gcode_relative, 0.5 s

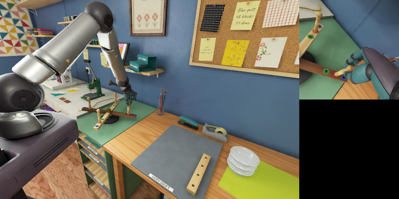R 626 -80 906, 2 5 -100, 100 -4 1, 6, tips 15 36 124, 24 57 125, 7 57 126, -10 43 56, -22 42 51. Base. Camera -187 -437 1328, 89 22 -40, 25 -97 2

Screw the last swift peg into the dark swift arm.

G91 G1 X-1.1 Y0.2 Z-9.3 A0.0 B0.0 C0.0 S0.0
